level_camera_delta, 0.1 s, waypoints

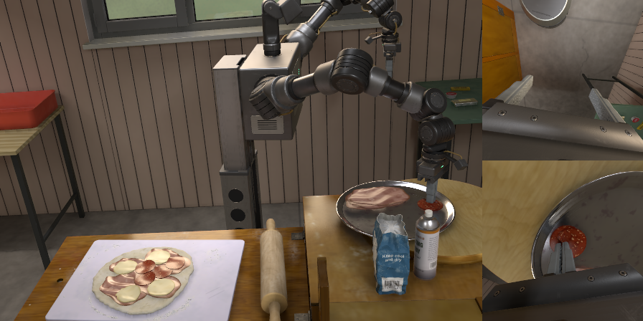R 483 823 1377, -3 100 -4, -64 -5 -77, 2. L 549 670 2164, 0 100 0, 20 0 98, 110. Base. Camera 978, -4 43 90, 100 9 0

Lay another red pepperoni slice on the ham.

R500485499501500501498 L501499500 B500500500
